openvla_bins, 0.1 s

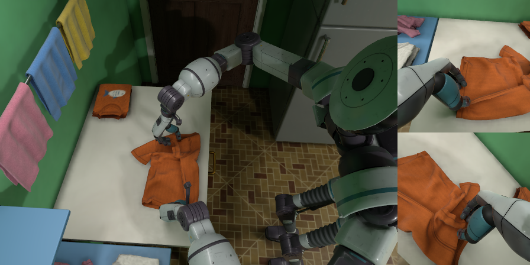R -121 31 1366, 40 47 79, -89 39 22, 32, tips 22 32 153, 30 84 155, 6 84 154. L -82 294 1194, 22 4 97, 93 -31 -20, 31, tips 22 -32 153, 30 -83 154, 6 -85 155. Base. Camera 1963, 1 -59 -81

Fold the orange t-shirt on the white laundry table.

128 125 122 128 128 128 68 128 128 128 128 128 128 128 128 128 125 125 122 128 128 128 66 128 128 128 128 128 128 128 128 128 128 128 128
